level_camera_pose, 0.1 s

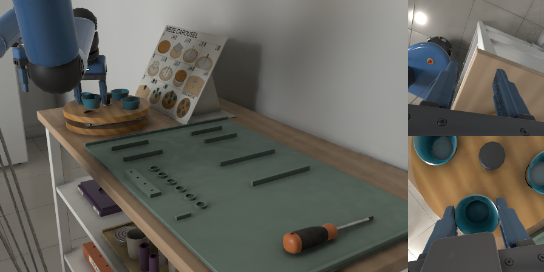R -310 333 1241, -3 94 34, 100 0 10, 56. L -535 346 1432, 0 100 0, 74 0 67, 50. Base. Camera 429, 0 34 94, 100 0 0
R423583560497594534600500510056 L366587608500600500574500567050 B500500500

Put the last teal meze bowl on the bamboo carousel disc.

R423584561497594534600500509048
